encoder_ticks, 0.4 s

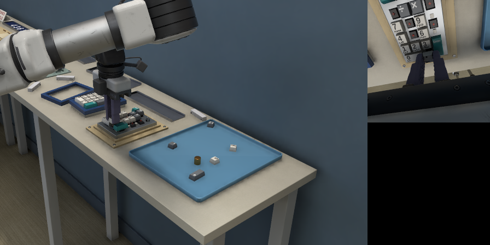R joints 22 108 -105 120 -82 68 81, 584 239 57, 0 0 -100, 22 -97 0, 17. Torso joints 627. Base. Camera 225 -798 593, 43 78 -45, 88 -47 3
2301,3272,852,3415,1121,2827,2971,17,627,0,0,2048

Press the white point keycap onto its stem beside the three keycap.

2298,3266,845,3409,1120,2826,2966,13,627,0,0,2048
